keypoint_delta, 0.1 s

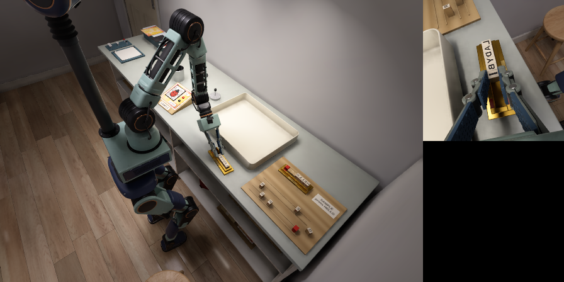R 57 863 682, 33 72 -61, -88 -1 -48, 19. Base. Camera 1714, 2 75 66, 100 -3 0

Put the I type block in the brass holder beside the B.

R501502500493500496507500504 B500500500
